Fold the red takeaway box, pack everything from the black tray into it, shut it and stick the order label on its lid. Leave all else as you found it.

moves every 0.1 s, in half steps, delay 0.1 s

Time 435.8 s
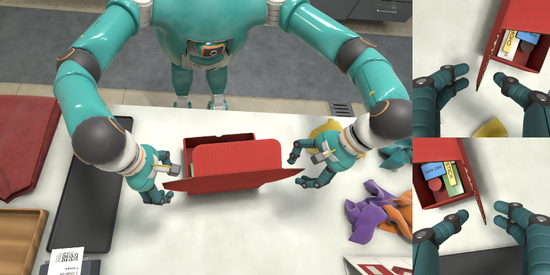C564 R487639286534594500487505401035t500474646i512526647m488525647e432613345 L567636295468594491461496592034t500526645i512475646m488475647e608611366

hold
R500500500
hold
Rt500504500i500496500m500496500 Lt500497500i500504500m500504500
Rt500505500i500495500m500495500 Lt500496500m500505500
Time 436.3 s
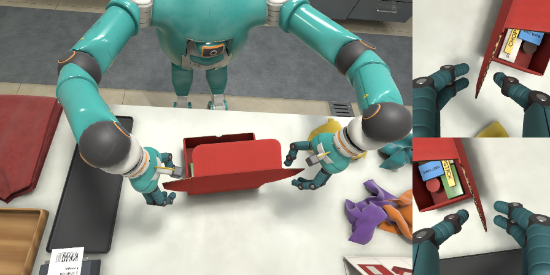C564 R488640286534594500487505401033t500474646i512525646m488525647e432614345 L566638295468594491461496592032t500525645i512476646m488476647e608611366

Rt500505500i500495500m500495500 Li500504500m500505500
Rt500505500i500495500m500495500 Lt500496500i500504500m500505500
Rt500505500i500495500m500495500 Lt500496500i500504500m500505500
Rt500505500i500495500m500495500 Li500504500m500505500
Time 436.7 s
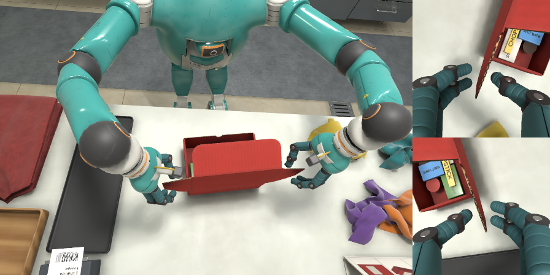C564 R488640286534594500487505401022t500480646i512519647m488519647e432614345 L566638295468594491461496592023t500521645i512480646m488481647e608611366

Rt500505500i500495500m500495500 Lt500496500i500504500m500505500
Rt500505500i500495500m500495500 Li500504500m500505500
Rt500505500i500495500m500495500 Lt500496501i500504501m500505500
Rt500505500i500495500m500495500 Lt500496501i500504501m500505500
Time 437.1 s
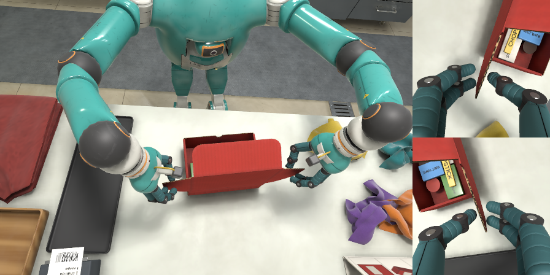C564 R488640286534594500487505401008t500487646i512513647m488513647e432614345 L566638295468594491461496592012t500516645i512485647m488488647e608611366

Rt500505500i500495500m500495500 Lt500496500i500505500m500505500
Rt500505500i500495500m500495500 Lt500495500i500506500m500506500
Rt500500499i500495500m500499500 Lt500495500i500506500m500506500
Rt500503498i500499499m500497498 Lt500495500i500506500m500501500
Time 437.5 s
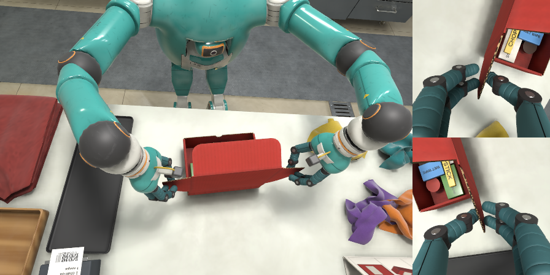C564 R488640286534594500487505401001t500491646i512507647m488510648e432614345 L566638295468594491461496592002t500511646i512492647m488492648e608611366

Rt500508497i500496498m500493497 Lt500496498i500503498m500504498
Rt500512495i500494497m500490496 Lt500492495i500505496m500509495
R500500500499502502500t500512494i500493496m500489495 Lt500489494i500507496m500513494
R499500507499510502500i500492496m500488495 L498500506500492500500i500506497
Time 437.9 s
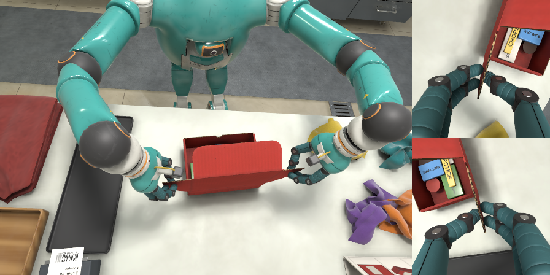C564 R488640286534594500487505401000t500493645i512506646m488509647e432614345 L566638295468594491461496592000t500509645i512495645m488493647e608611366

R498498514500520500500t500511495 L497498513500482500500t500489495
R500498521502530501500 L494498519501472498500
R504498527502538501500 L491498523501462498500
R508498531500544500500 L485496527498456499500
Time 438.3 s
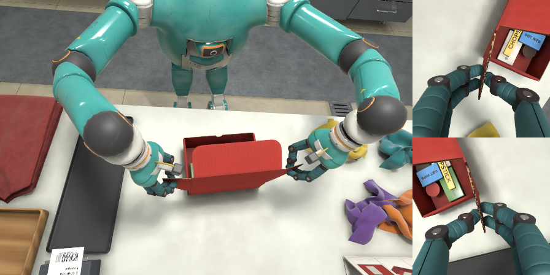C564 R488640290532595494469504405000t500493645i512505645m488509647e425615347 L565638298471595486446496584000t500509645i512496645m488493647e613612369

R514498530500548500500 L481496526498454499500
R518498528502550501500 L475496523501450498500
R523498525502550501500 L472498521501450498500
R526498522502548501500 L469498515501452498500i500508497
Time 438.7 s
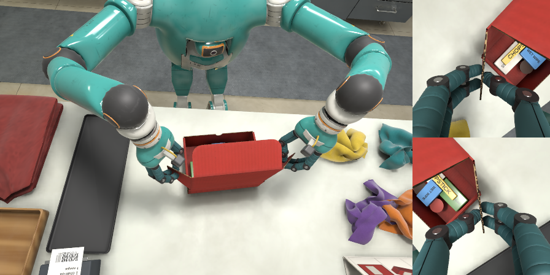C564 R490640296526595482436503423000t500493645i512507646m488508646e422614349 L562638303480595477419497559000t500509645i512494646m488495646e616610371

R527500520500548503500i500490496m500491496 L468498513500452500500i500509496m500508496
R530502517499548502500 L467498511498452499500
R530502515497546500500 L468500510497454497500
R527504515496542499500i500488495m500493497 L468502507494458498500i500512495m500506497
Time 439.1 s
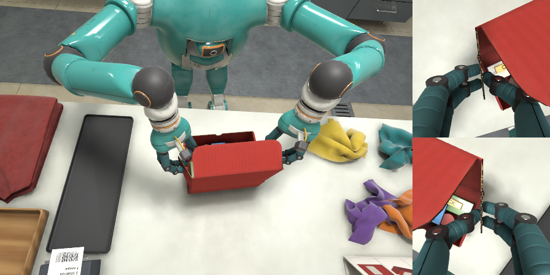C564 R496640300516595473413501451000t500493645i512508646m488506646e425612348 L556637306491595470403499525000t500509645i512492646m488496646e612608369

R522506514493534499500 L472504508492466501500
R514508514491520492500 L481506513489480507500
R506512518487506484500 L489508517484494513500i500512495m500505498
R499516520483496480500 L493512520479504516500e551514533
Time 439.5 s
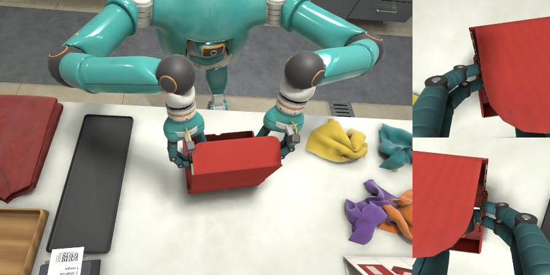C564 R499641303514592464404503471000t500493645i512509646m488506646e423614348 L552638308496592461400497503000t500509645i512491646m488496645e614609370

R495520525478490479500 L495518527473512516500
R494524526477488478500i500487494m500495498 L498522530473514516500
R494528526477486478500 L497524529473516516500
R495530525477484481500 L497528529474516515500
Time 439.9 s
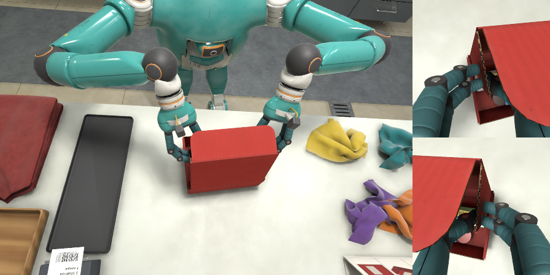C564 R498644308531581450408513464000t500492645i512508646m488506646e409621355 L551642313483581444401487511000t500509645i512491646m488496646e627613380

R493532523477484481500 L495530527474518515500
R494532519479482482500i500489495 L496530523476520513500
R494530516482482484500 L497528519477518512500
R497528513483484486500 L496526515480518512500
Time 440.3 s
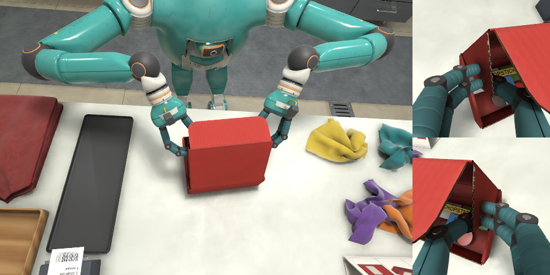C564 R496650314549565442415520450000t500492646i512509645m488506646e396627365 L552648319468564431405481526000t500510645i512491646m488495646e637619392

R499524510485486490500 L495522512482516509500
R502516504491490495500 L492516506
L492508501
L491504498502506501500
